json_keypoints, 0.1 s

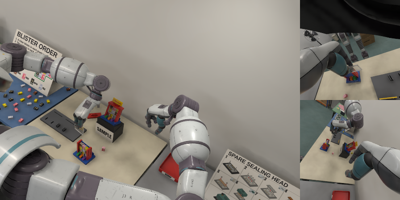R 616 -323 330, 1 0 -100, 27 96 0, 16, tips 22 32 153, 23 84 155, 9 54 92. L 499 32 186, -11 8 -99, 98 18 -9, 0, tips 21 -47 153, 25 -64 155, 9 -55 79. Base. Camera -224 -643 1274, 69 30 -66, 53 -83 17
{"right": {"points": [615.4, -323.4, 449.9, 611.2, -340.7, 329.8, 621.1, -306.0, 329.9], "thumb": [21.7, 32.4, 153.0], "index": [22.7, 83.9, 154.7], "middle": [8.9, 53.8, 92.3]}, "left": {"points": [512.4, 22.8, 305.1, 509.3, 33.9, 185.2, 489.7, 30.4, 187.1], "thumb": [21.2, -47.3, 152.8], "index": [25.1, -64.3, 154.8], "middle": [8.8, -55.1, 79.3]}, "base": [0.0, 0.0, 0.000]}

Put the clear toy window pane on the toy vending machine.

{"right": {"points": [615.5, -323.5, 449.4, 611.4, -340.7, 329.3, 621.2, -306.1, 329.4], "thumb": [21.5, 31.8, 153.0], "index": [22.9, 83.8, 154.2], "middle": [8.8, 53.9, 92.5]}, "left": {"points": [486.4, -23.2, 294.3, 482.9, -10.3, 174.7, 463.2, -13.6, 176.6], "thumb": [23.3, -63.8, 147.3], "index": [27.8, -47.7, 148.4], "middle": [8.8, -55.1, 79.2]}, "base": [-0.1, 0.1, 0.000]}
